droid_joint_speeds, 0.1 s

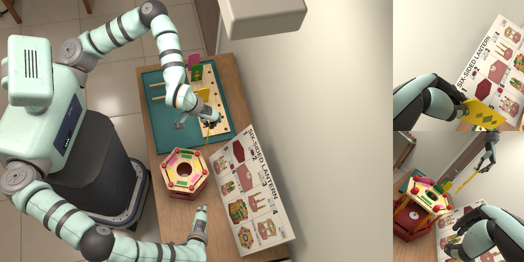R joints 103 45 -133 58 -135 -74 -89, 585 -162 199, -3 32 -95, 7 94 32, 25, tips 13 21 104, 18 58 105, 3 59 105. L joints 116 56 -93 102 102 -89 111, 552 120 349, 2 1 -100, -98 -20 -2, 0, tips 12 -33 105, 20 -44 106, 5 -46 105. Torso joints 268. Base. Camera 601 -368 1439, -7 38 -92, 97 23 2

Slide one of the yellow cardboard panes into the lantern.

[0.00, 0.00, 0.00, 0.01, 0.00, 0.00, 0.00, 0.69, 0.000, 0.000, 0.000, 0.000, 0.000, 0.000, 0.000, 0.000, 0.000, 0.33, -0.62, -0.29, -0.32, 0.39, -0.46, 1.11, 1.00, 0.000, 0.000, 0.000, 0.000, 0.000, 0.000, 0.000, 0.000, 0.000, 0.000, 0.000, 0.000, 0.00]
